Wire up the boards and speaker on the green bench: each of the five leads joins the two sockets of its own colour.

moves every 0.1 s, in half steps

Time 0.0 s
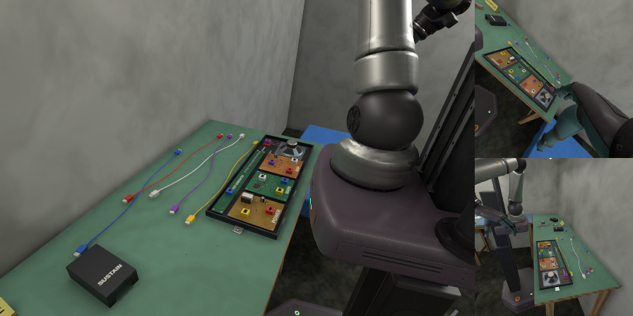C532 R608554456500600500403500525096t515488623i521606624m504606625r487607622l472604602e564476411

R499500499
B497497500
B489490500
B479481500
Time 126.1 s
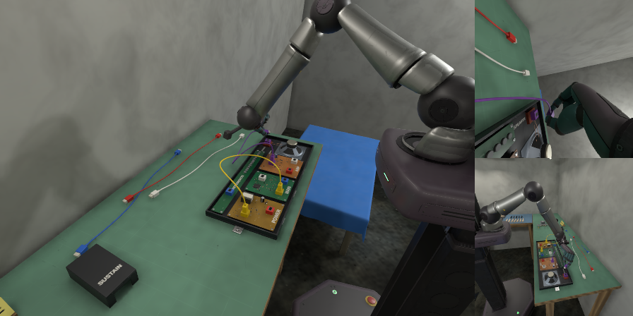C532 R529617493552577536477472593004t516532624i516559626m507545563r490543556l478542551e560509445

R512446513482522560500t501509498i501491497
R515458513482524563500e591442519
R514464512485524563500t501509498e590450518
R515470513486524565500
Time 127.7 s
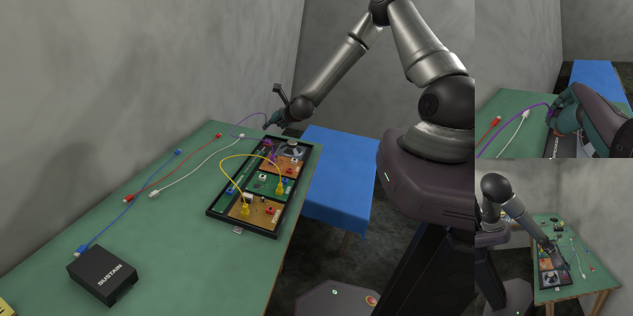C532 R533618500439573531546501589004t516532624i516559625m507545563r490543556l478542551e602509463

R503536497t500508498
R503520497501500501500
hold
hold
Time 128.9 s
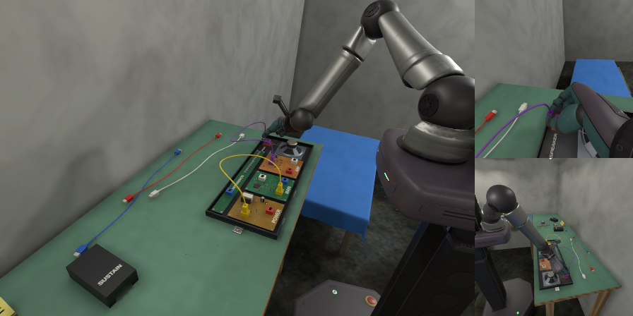C532 R533626500439574530543499590005t515532624i516559625m507545563r490543556l478542551e600516466

R497494500483500455500m500499502
R496492498479502451500l500500501
R496492498478504450500i501494499r500499501
R496492498478504450500e443472468
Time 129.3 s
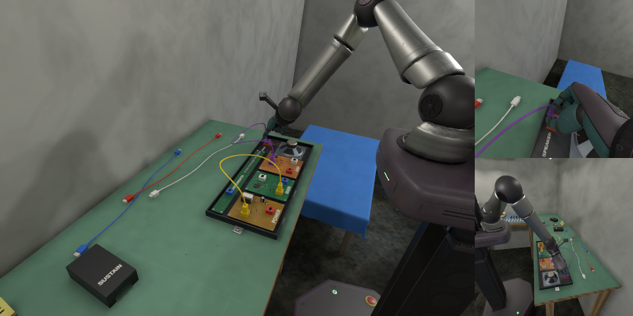C532 R533626501463590521543496590004t515532624i516559625m507544565r490542557l478541552e590508460

R493492498477504448500e451490477
R494494500477504448500t501506499
R492496500475504449500
R493498498478502452500
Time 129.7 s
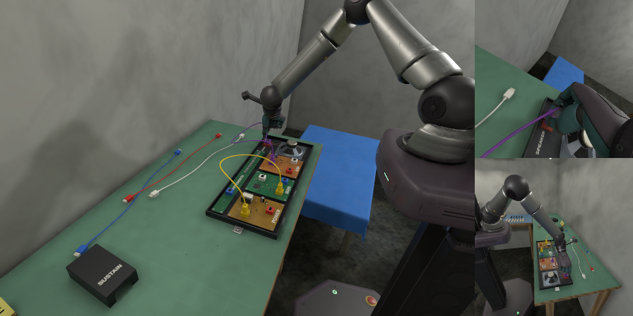C532 R533625501489599511544495590004t515532624i516559626m507544565r490542558l478541552e582507457

R494494497484502468500
R502486496493500487500
R510484493500500503500
R519486491504500510500
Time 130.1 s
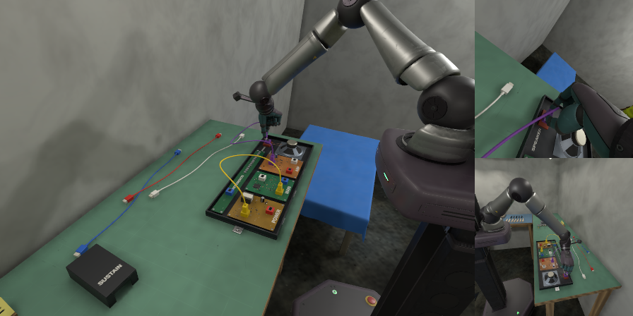C532 R533624500505600503544495590004t515532624i516559626m507544565r490542558l478541552e579509457

R520492489505500512500
R519498491
R514500492
R507500496501500501500
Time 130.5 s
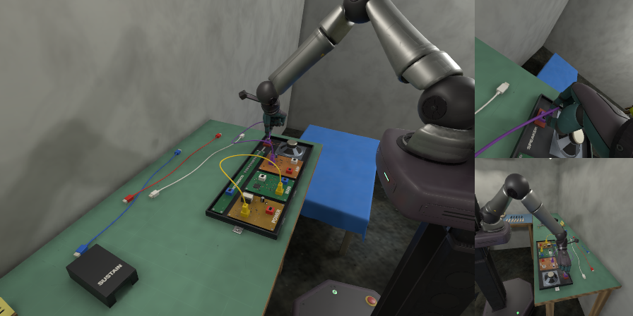C532 R536623499500600505544496590004t515533624i516559626m507544565r490542558l478541552e582506456

hold
hold
hold
hold
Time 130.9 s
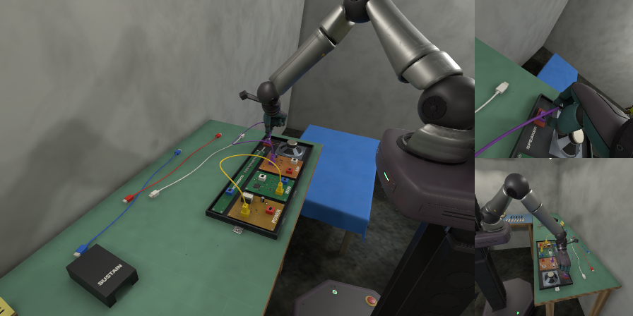C532 R536624499500600505544495590004t515533624i516559626m507544565r490542558l478541552e582506456

hold
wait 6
R501498499500500503500
R503498497504506513500
R506500497506510521500
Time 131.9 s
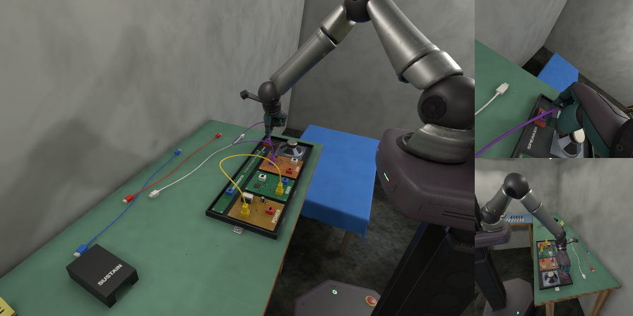C532 R536623499496600506546496589004t515533624i516559626m507544565r490542558l478541552e582505456

R506504497506510521500
R506508497
R503508500
hold
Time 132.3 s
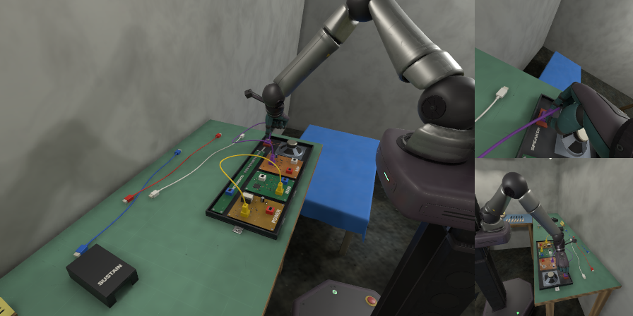C532 R536625499488599509549498587004t515533624i516559626m507544565r490542558l478541552e584505457

R502504496
hold
R502504496
hold
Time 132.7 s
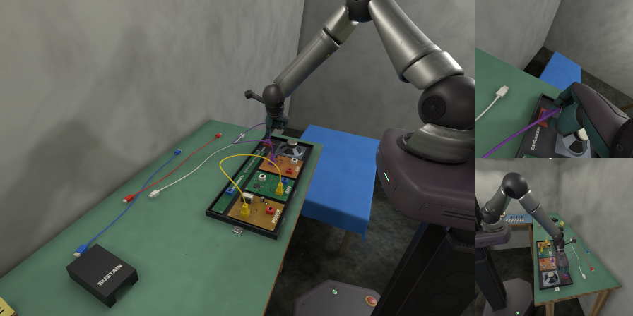C532 R536625499488599509549498587004t515533624i516559626m507544565r490542558l478541552e584505457

hold
hold
R501504499t502514495i502485495m500500502r500500501l501499501
R500510500500504500500t504526489i505474488
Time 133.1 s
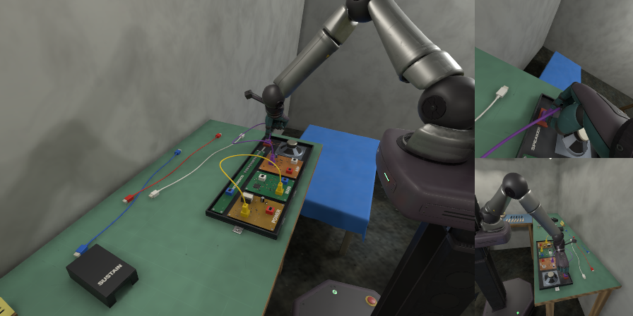C532 R536625499488599509549498587003t516534624i516559626m507544566r490542559l479541553e583505457

R500514500501500499500t505535482i507465480m499500500r500501500
R499516501503492497500m500501498r500501498l500501499
R500516503501490499500
R498516504496496501500i507466481m500501498r500501498l500501498
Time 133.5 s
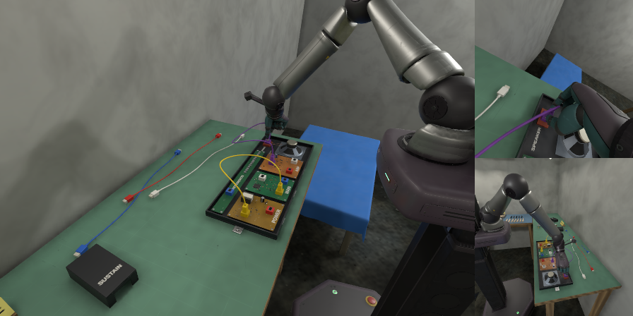C532 R536626499489599510546496588002t516534623i516558625m507545564r490543557l478541552e582506457

R500518503494506503500
R499518499496518501500t504533484i507465480
R500516494500526500500
R499516493497532500500
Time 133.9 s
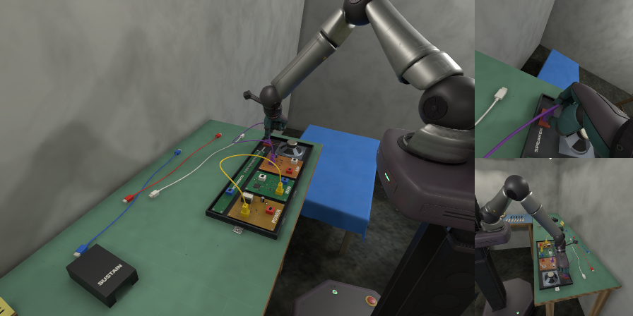C532 R536627499489599509555498583002t514534623i516558625m507545563r490543556l478542551e582507457

R499518493497528500500
R497514494503516497500
R499516496504500496500
R501516499501486499500
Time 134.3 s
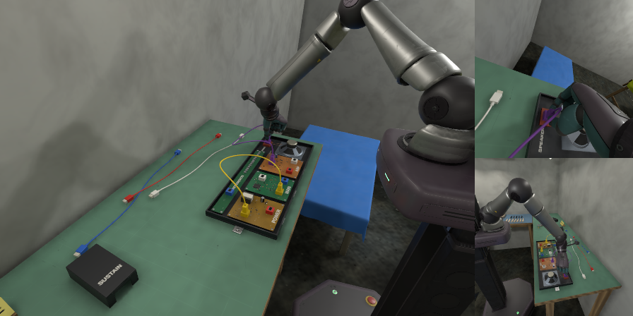C532 R536628499491599512563497578002t512535623i516558625m507545563r490543556l478542551e579510457

R501518501497482500500t510533484m500500499r500500499
R501516501496486501500t507533484
R500516500
hold
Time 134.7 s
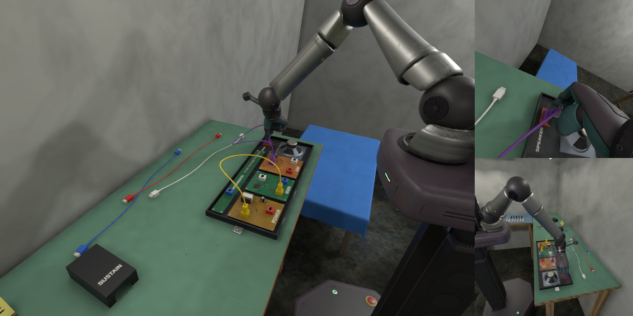C532 R536628499490599510556497583002t513534623i516558625m507545563r490543556l478542551e580508457

hold
R500502500500500500500
R500504500
R500500500
R500496500
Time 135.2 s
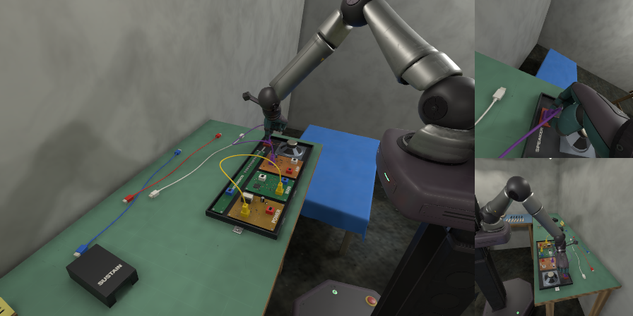C532 R536627499490599510556497583002t513534623i516558625m507545563r490543556l478542551e580508457

hold
hold
hold
Rt503518494i503481492
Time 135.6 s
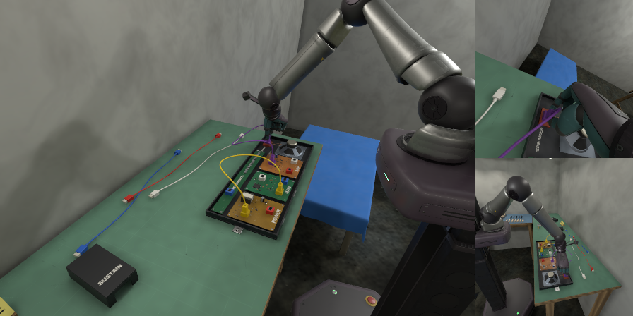C532 R536627499490599510556497583003t513534623i516558625m507545563r490543556l478542551e581508457

Rt501500500i500499500
Rt500498500i500502500
Rt500497500i500504500
R500500497t501493500i499509500m500500502r500499502l500499501
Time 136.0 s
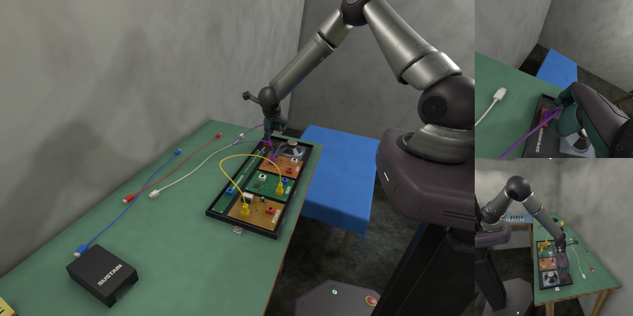C532 R535627499490599510556497583008t512530623i516561625m507545563r490543556l478542551e581508457

Rt502492501i499509500m500498506r500497503l501497503
Rt502496501i499506500m500499504r500499505l501498505
Ri500501500m500499507r500499503
Rt501501500r500500502l500500502
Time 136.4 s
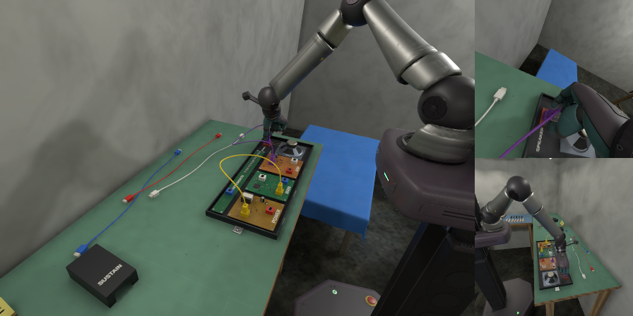C532 R535627499490599510556497583016t514525624i515569626m507543570r490541561l479539556e580508457

Rm500500505r500500502l500501503
R504496499r500500502
R506494497m500500502r500500502
R512484495r500500502l500500501
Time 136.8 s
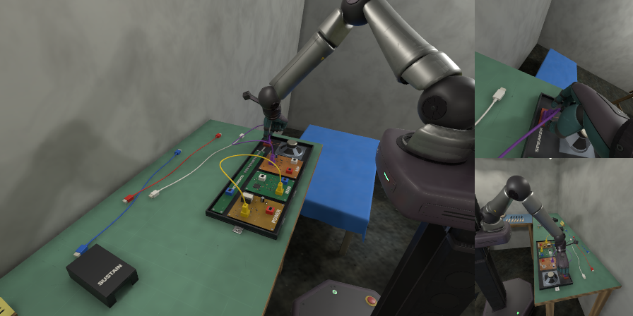C532 R536627499490599510556497583016t514525624i515568626m507544573r490541563l478540558e581507457

R520470489r500500502
R521448481r500500502l500499501
R512428472
R496410460r500499501
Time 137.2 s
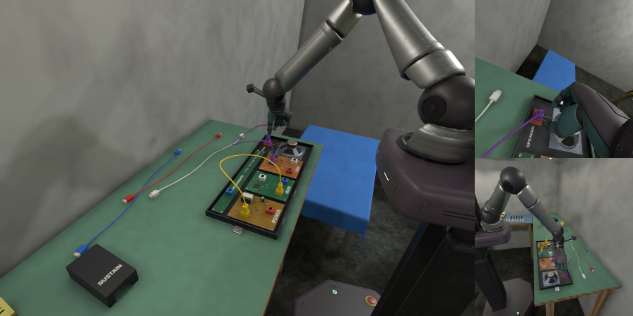C532 R538619497489599510556497583015t514525624i515568626m507543574r490541565l478539559e584501454

R479394451
R470384446
R467380446e522434447
R474392454
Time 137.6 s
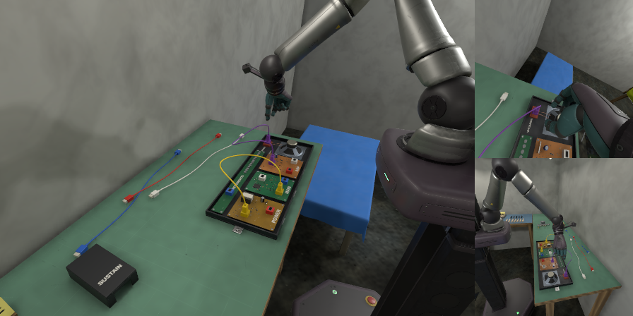C532 R533598487489599510556497583015t514525624i515568626m507543574r490540566l478539559e587488445

R483414467
R490444480
R495470491
hold
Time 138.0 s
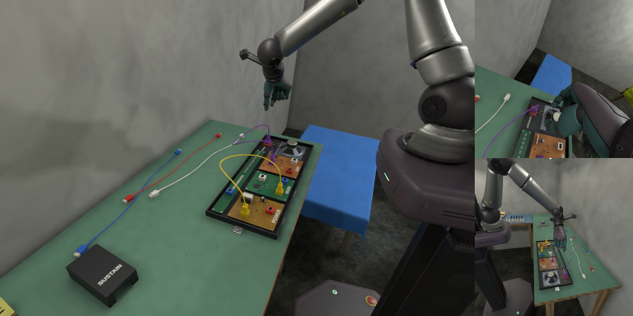C532 R531589484490599510556497583015t515525624i515568626m507543574r490540566l478539559e590483440

R501496499
hold
hold
R500500503500492497500
R495500507500484494500
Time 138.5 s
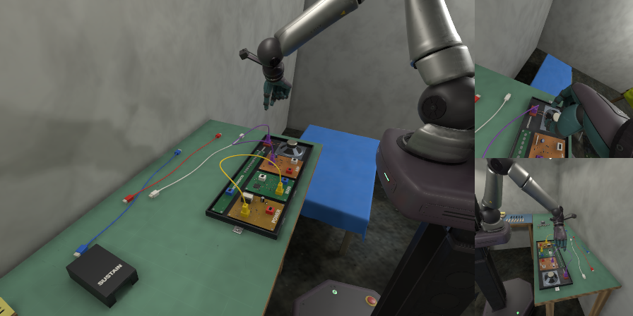C532 R531588484490599510554497584015t515525624i515568626m507543574r490540566l478539559e590482439

R488502516502470490500
R483502523505456485500
R478502529506446480500
R475502532507440478500
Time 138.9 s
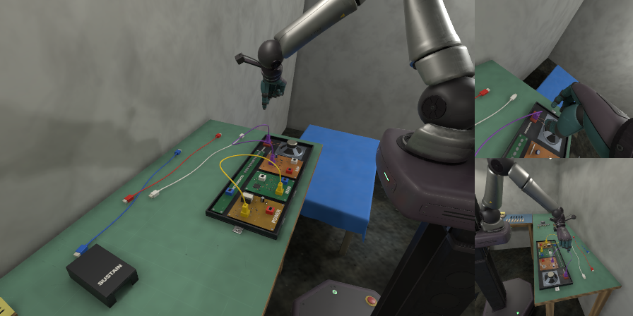C532 R528589488497599510530491595015t515525624i515568626m507543574r490540566l478539559e590483440

R473504533505436476500
R475504534505436476500
R475504534507436478500
R473502533507436478500e512512516
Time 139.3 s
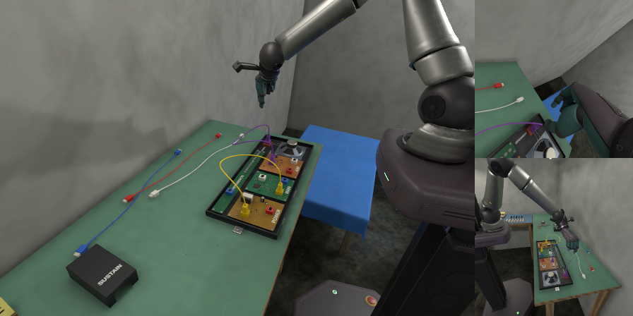C532 R523590495507599514490486599015t515525624i515568626m507543574r490540566l478539559e590485442

R473508533507436478500
R472514534507436478500
R472522537507436478500
R470528538507436478500
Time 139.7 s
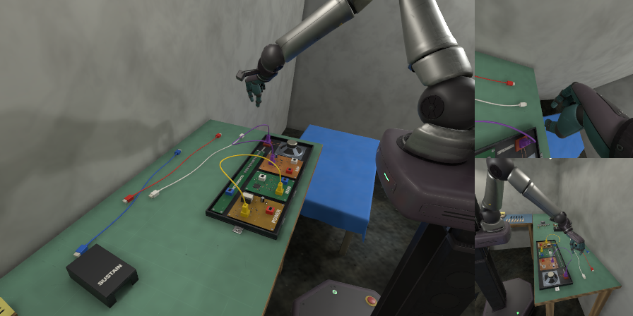C532 R518593501514597522452488587015t515525624i515568626m507543574r490540566l478539559e591488446

R470534538505436476500
R471534540507436478500
R471536540507436478500
R473538539507438478500e497544535
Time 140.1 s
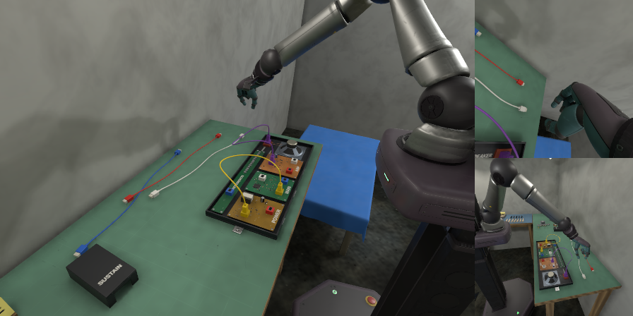C532 R513599509518593531421494561015t515525624i515568626m507543574r490540566l478539559e590494451

R476548533506446480500
R482560525505458485500
R488578514503474492500
R494592505
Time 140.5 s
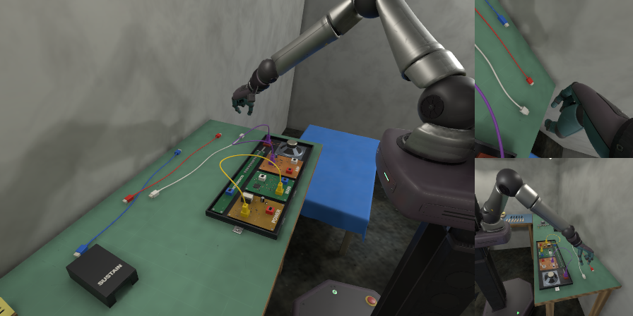C532 R510611513518591537409501541015t515525624i515568626m507543574r490540566l478539559e588503457

R500598500e487572536
R501592499500498500500e496574537
R501572499e500562530
R501548499e499546520
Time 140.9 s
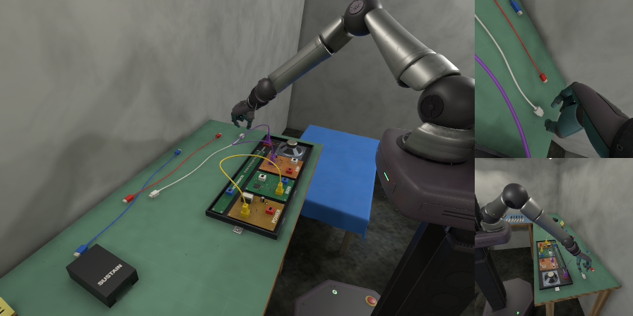C532 R510626514518591538408501540015t515525624i515568626m507543574r490540566l478539559e586514463

R503526497501500501500e501524510
hold
hold
hold
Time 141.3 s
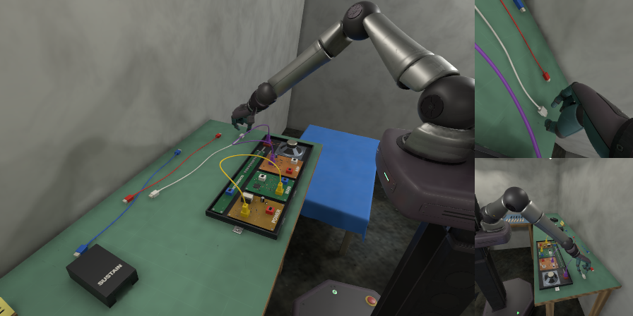C532 R510628514517591538409501540015t515525624i515568626m507543574r490540566l478539559e587517464

R500498497
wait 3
R500498497
hold
hold
R499502496510500496500
R497506494522500491500
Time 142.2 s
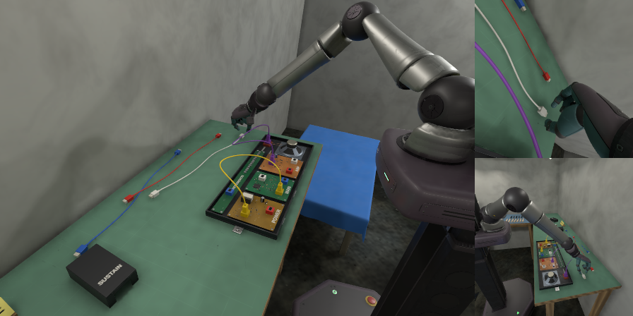C532 R509628514518590541409501540015t515525624i515568626m507543574r490540566l478539559e586518464

R492516491536500483500
R488522492547500481500
R488528492547500481500e441550492
R490530493539500486500
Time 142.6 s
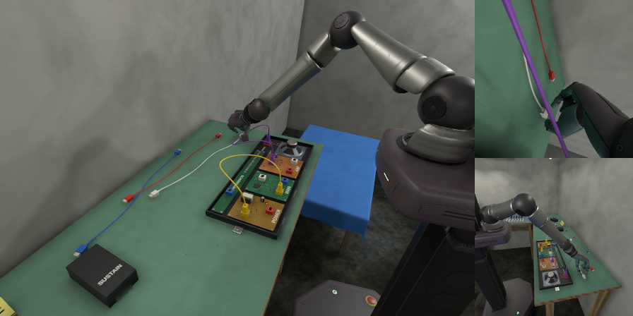C532 R508632513528574561409500541015t515525624i515568626m507543574r490540566l478539559e578524463

R496528496524500491500
R500524497
R501514499
hold
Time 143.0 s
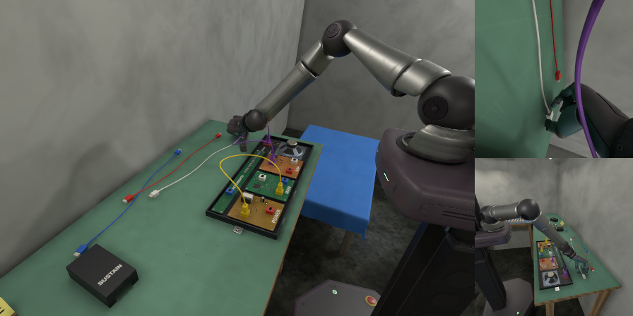C532 R507636513530568567409500541015t515525624i515568626m507543574r490540566l478539559e574529462

hold
hold
Rt501505500i500494500
hold
Ri500494500
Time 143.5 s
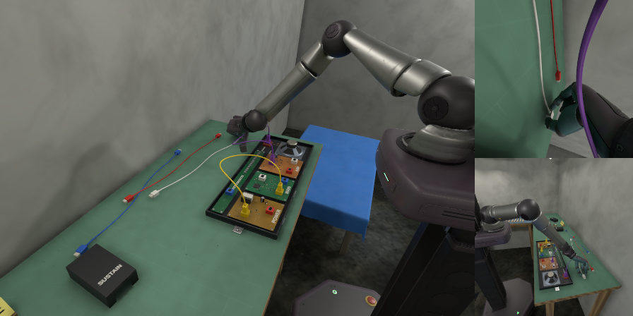C532 R507636513530568567409500541010t515529624i515564626m507543574r490540566l478539559e574529462

Rt500504500i501494500
Ri501494500
Rt500504500i501494500
Rt500503499i500495498
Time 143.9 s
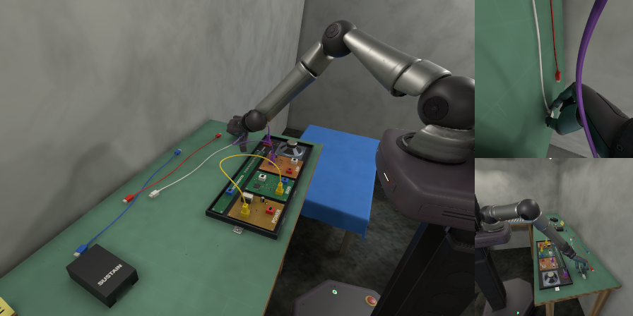C532 R507636513529568567409500541005t515531625i516559627m507543574r490540566l478539559e574529462

Rt501510497i502489496m500500498r500501498l501500498
Rt502516494i503484493m500500497r500500497
Rt502517494i503484493m500500497r500500497l501501497
Rt501517494i502483493m500500497r500500497
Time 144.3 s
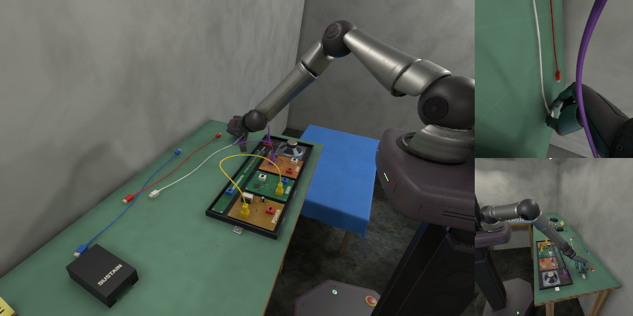C532 R507636513530568567409500541003t515532624i517558625m507544571r490540563l479540557e574529462

R501490499i502483494m500500497r500500497l501500498
R501478499m500500497r500500497l500500498
R501456499t502517495m500500497r500500497l500500498
R501444499e513456493
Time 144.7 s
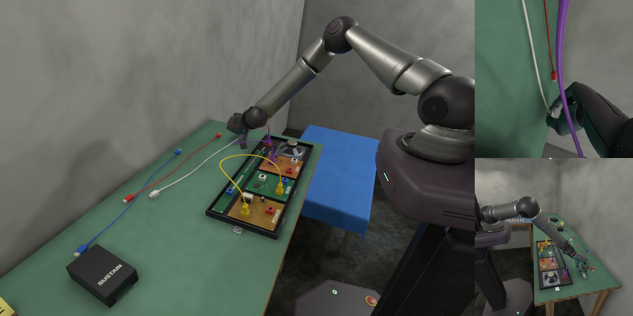C532 R507633513529568567409500541003t515532624i516558626m507544568r491540560l479540554e574527462

R501454499m500500497r500501497l500501498e510470496
hold
Rm500500497r499501498l500501498
hold
hold
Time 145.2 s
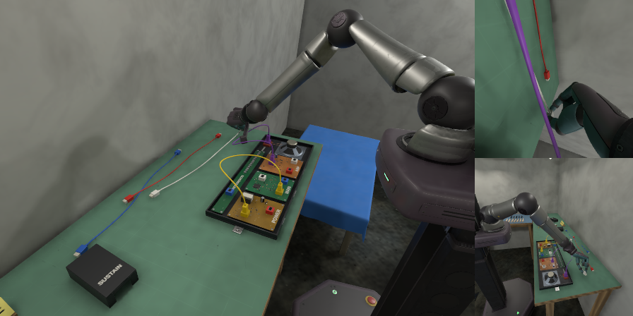C532 R507627514530568567409500541003t515533624i516558626m507544564r490541557l478541552e576523461

R504482496497504500500t502514495i502485494m500501499r500502499l500501499
R507462490494508503500t502512496i502487495
R513424485490514507500t502511497i502488496
R519390480484520509500t502511497i502489496e539412478
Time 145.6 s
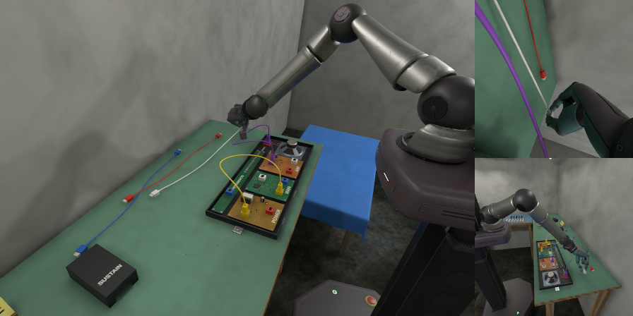C532 R508624513531570564410500543004t515532624i516558626m507545563r490543556l478542551e577517460

R525368477480524513500t501510498i501490497
R528368471477526516500
R534388469475532520500i501491497
R538414465473538527500
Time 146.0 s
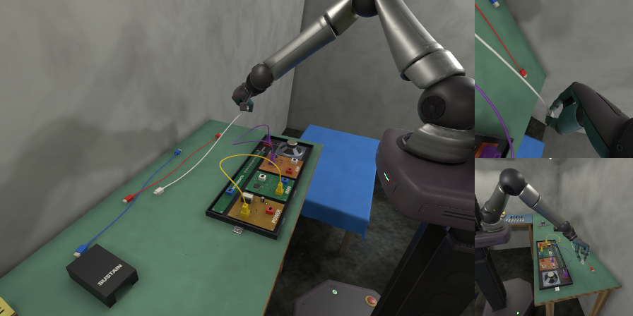C532 R513601508533581549418498558004t515532625i516558626m507545563r490543556l478542551e586500454

R543444461472544534500t501509497e559452484
R546462458470546538500
R548472458470548538500
R551476458471548540500
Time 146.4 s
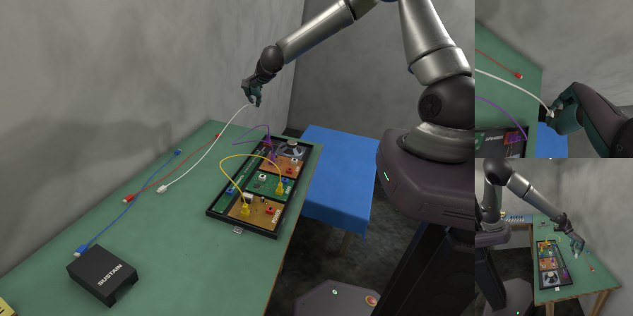C532 R520593500523594526438494578005t515532624i516558626m507545563r490543556l478542551e597492451

R550478457471550540500
R550480457471548540500
R551482455474548543500
R554488453480548543500
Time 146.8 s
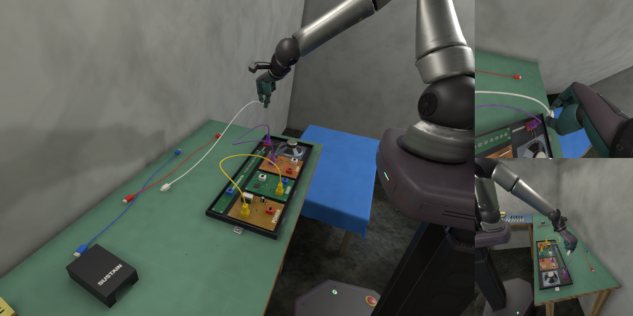C532 R528590492504600505464496593005t515532624i516558626m507545563r490543556l478542551e607486447

R559496446488548546500e557468464
R562504440495548548500e554474470
R565510438499548550500e552486479
R563512436502548550500e551498494
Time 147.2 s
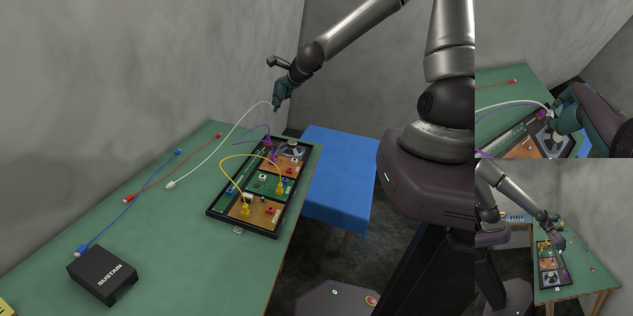C532 R537590482477597504493495600005t515532624i516558626m507545563r490543556l478542551e617481442

R562514435504548551500e551516511
R561514436504548551500e547530527
R561516436505550553500e538546544
R558518436505548550500e524564559
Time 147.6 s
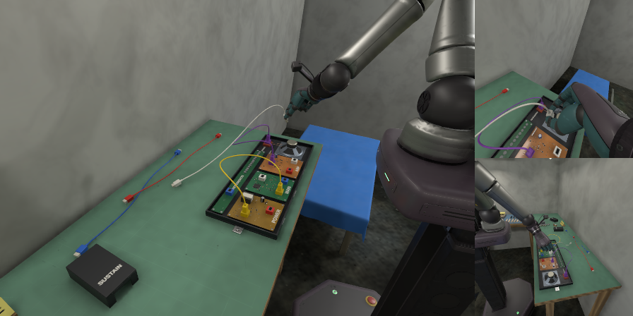C532 R547593472452586517524495597005t515532624i516558626m507545563r490543556l478542551e625485445

R549532444505540544500
R537550458504532534500
R522578474501520521500
R509598486
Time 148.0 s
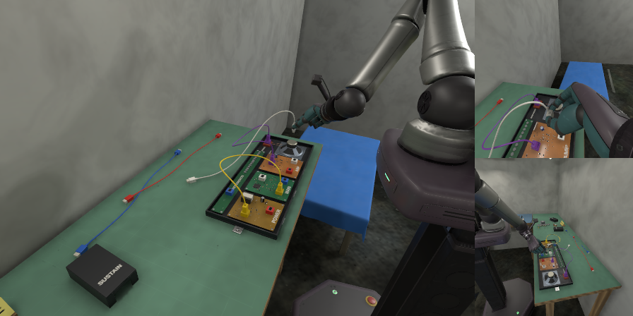C532 R554600464439573530544500590005t515532624i516558626m507545563r490543556l478542551e624502459

R503610494500504503500e456630570
R500608497
R503586497
R503560497
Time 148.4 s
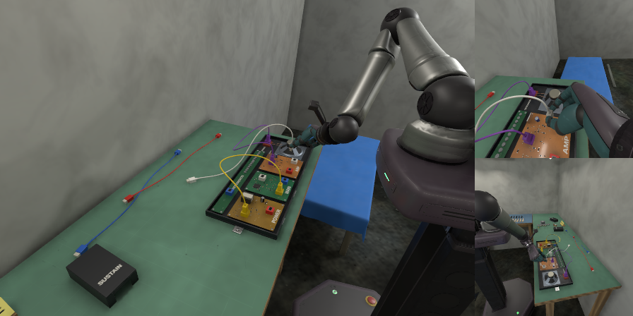C532 R554618464438572531545501589005t515532624i516558626m507545563r490543556l478542551e616522469

R503530497
hold
R500502497
hold
hold
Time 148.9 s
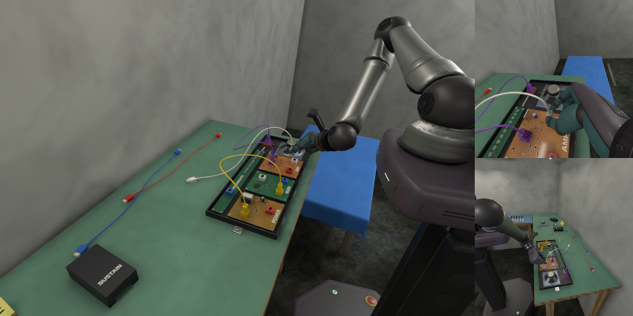C532 R554622464438573531545501589005t515532624i516558626m507545563r490543556l478542551e615526470

hold
R501514501503496500500
R503528503502492496500t501508498i501493498
R503524503495494480500t501507498m500500501r500500501l500500501
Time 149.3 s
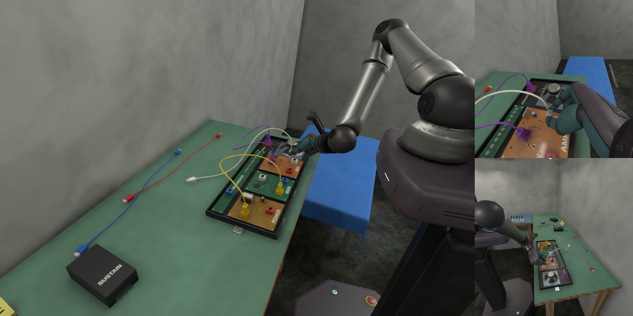C532 R554625464439573529543500590005t515532624i516558626m507545563r490543556l478542551e614528471

R500510503486498461500e475456488
R497496500479502448500l501499501
R496492498475504444500i501493498m499500501r500500501l501499501
R494492497475504444500
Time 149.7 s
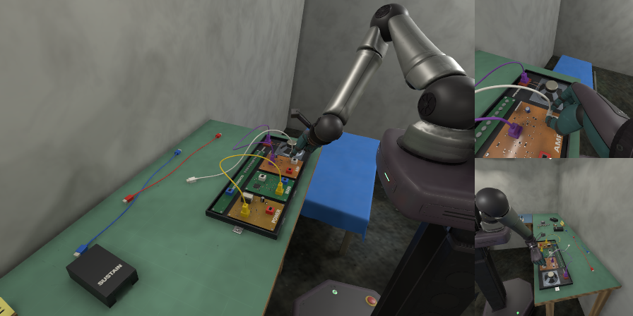C532 R555626464464591520543497590005t516532624i516558626m506545564r490543557l478541552e608518468

R493494498474504442500t500506499m500500501r500499501e450450475
R492496500474504442500
R490494501475504447500m500500501
R493490498483502464500i501494498l500500501
